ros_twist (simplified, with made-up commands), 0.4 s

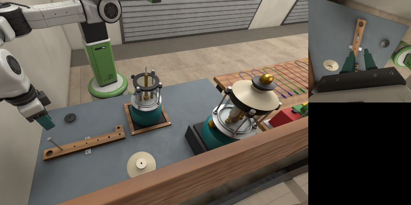R 679 -398 209, -1 0 -100, -98 -17 0, 29. Base. Camera 1107 -257 637, -54 39 -75, 55 83 4

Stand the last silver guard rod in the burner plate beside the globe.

twist: {linear: {x: 0.001, y: -0.053, z: -0.097}, angular: {x: 0.00, y: 0.00, z: 0.00}}
gripper: {position: 0.029}
cmd_vel: {linear: {x: 0.000, y: 0.000}, angular: {z: 0.000}}
